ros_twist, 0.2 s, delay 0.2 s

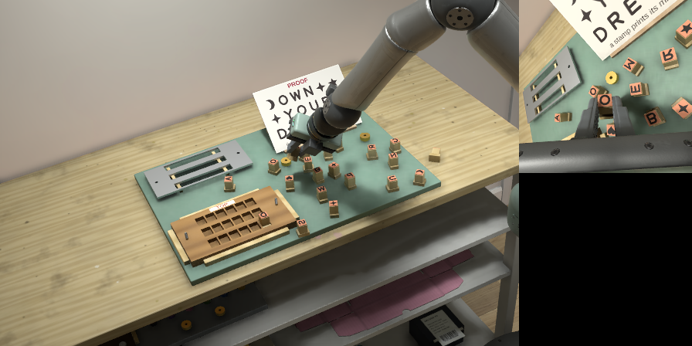R 435 -435 100, 22 -63 -75, -80 32 -50, 17. Base. Camera 970 829 1107, -26 -75 -61, -91 41 -12

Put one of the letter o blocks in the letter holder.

twist: {linear: {x: 0.090, y: 0.020, z: -0.002}, angular: {x: -0.20, y: 0.34, z: 0.19}}
gripper: {position: 0.000}
cmd_vel: {linear: {x: 0.000, y: 0.000}, angular: {z: 0.00}}
